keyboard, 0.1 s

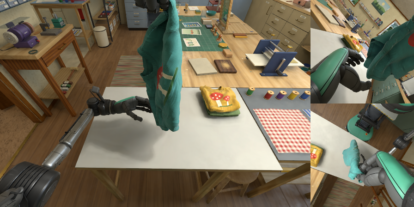R 13 67 340, 12 70 70, -12 71 -69, 0, tips 15 40 125, 21 53 126, 4 49 127, -13 47 122, -28 48 109. L -37 441 366, 79 5 -61, -61 1 -79, 59, tips 15 -10 124, 21 -84 126, 4 -84 125, -13 -85 121, -28 -87 109. Base. Head 0 46. Camera 1454, 0 73 69, 100 0 0

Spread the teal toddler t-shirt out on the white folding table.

L> d1 x1
